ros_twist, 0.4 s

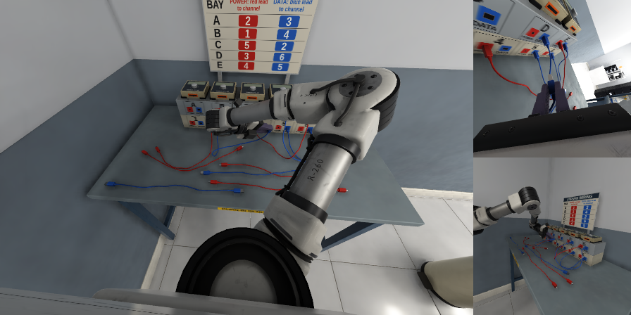R 742 -73 140, 40 -82 -42, -17 -51 84, 12. Base. Head 5 50. Camera 247 7 543, 64 6 -77, 9 -100 0

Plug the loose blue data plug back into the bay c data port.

twist: {linear: {x: 0.025, y: 0.074, z: -0.002}, angular: {x: -0.60, y: 0.14, z: 0.34}}
gripper: {position: 0.000}
cmd_vel: {linear: {x: 0.000, y: 0.000}, angular: {z: 0.000}}
head: {pan: 0.00, tilt: 0.00}
